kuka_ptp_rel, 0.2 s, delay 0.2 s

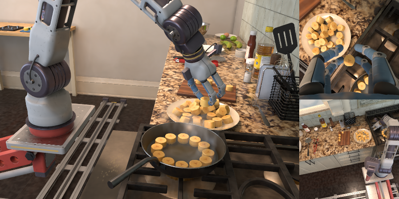R joints 17 15 111 37 43 10, 842 -62 1076, 40 31 -86, 61 -79 0, 26, tips 18 -21 147, 18 21 146, -18 21 147, -18 -22 147. Torso joints 397. Base. Camera 742 -868 1398, -10 91 -40, 99 12 3

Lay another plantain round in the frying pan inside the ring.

PTP_REL {A1 5.04, A2 0.98, A3 -1.17, A4 0.06, A5 1.63, A6 -2.13}
GRIP(26.3)
